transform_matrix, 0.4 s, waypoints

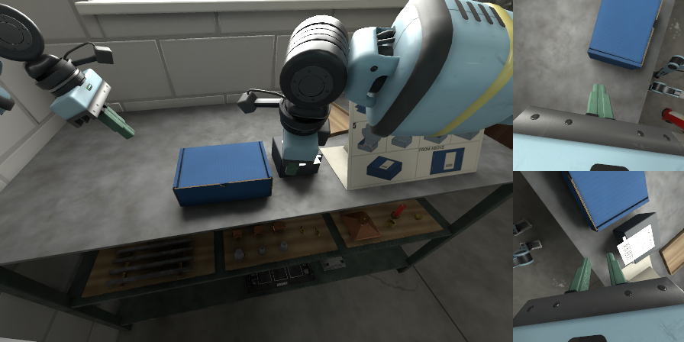R 513 -32 159, 30 0 -95, 95 1 30, 30. L 559 340 174, 21 -32 -92, -95 -31 -10, 0. Base. Head 6 44. Camera 204 8 428, 71 7 -70, 10 -100 0
right matrix: -0.007 0.955 0.298 0.513 1.000 0.006 0.001 -0.032 -0.001 0.298 -0.955 0.159; gripper: 0.030
left matrix: 0.253 -0.945 0.205 0.559 -0.894 -0.310 -0.324 0.340 0.370 -0.102 -0.923 0.174; gripper: 0.000
base: 0.000 0.000 0.000
head: 0.100 0.775

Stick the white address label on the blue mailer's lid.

right matrix: -0.007 0.955 0.297 0.513 1.000 0.007 0.001 -0.031 -0.001 0.297 -0.955 0.159
left matrix: 0.262 -0.944 0.203 0.560 -0.890 -0.317 -0.327 0.340 0.373 -0.095 -0.923 0.174
base: -0.006 0.006 -0.064
